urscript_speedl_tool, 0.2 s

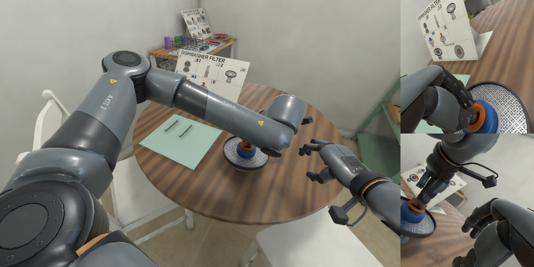R 300 364 293, -2 84 55, -4 -55 83, 42, tips 17 17 124, 26 76 125, 6 76 125, -13 40 67. L 171 402 423, -1 100 4, 31 4 -95, 0, tips 17 -39 123, 24 -56 124, 6 -55 124, -13 -42 57. Base. Head 32 41. Camera 527, 0 66 75, 100 0 0

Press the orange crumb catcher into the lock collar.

speedl(in_tool([0.000, 0.000, 0.000, 0.00, 0.00, 0.00]), a=5) # right
rq_move(141) # right
set_thumb([0.000, 0.000, 0.000]) # right
set_index([0.000, 0.000, 0.000]) # right
set_middle([0.000, 0.000, 0.000]) # right
set_ring([0.000, 0.000, 0.000]) # right
speedl(in_tool([0.001, 0.004, 0.062, 0.00, 0.00, 0.00]), a=5) # left
rq_move(255) # left
set_thumb([0.000, 0.000, 0.000]) # left
set_index([0.000, 0.000, 0.000]) # left
set_middle([0.000, 0.000, 0.000]) # left
set_ring([0.000, 0.000, 0.000]) # left
set_base([0.000, 0.000, 0.00])
set_head([0.00, 0.00])
